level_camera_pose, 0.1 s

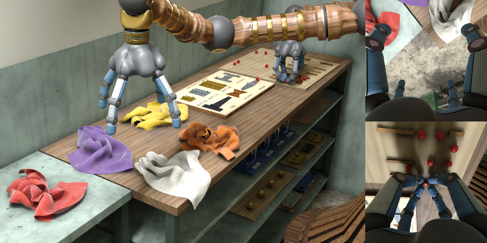R 479 714 1985, 0 100 0, 24 0 -97, 21, tips 0 -21 179, 20 0 178, 0 20 178, -20 0 178. L -99 487 1081, 0 100 0, 49 0 87, 195, tips 0 110 179, 110 0 179, 0 -110 179, -110 0 179. Base. Camera 746, 1 43 90, 100 -2 0
R620679746500600500524500403021t500500500i500500500m500500500r500500500 L475622520500600500549500587195t500500500i500500500m500500500r500500500 B500500500

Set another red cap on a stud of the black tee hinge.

R620680746500600500524500403021
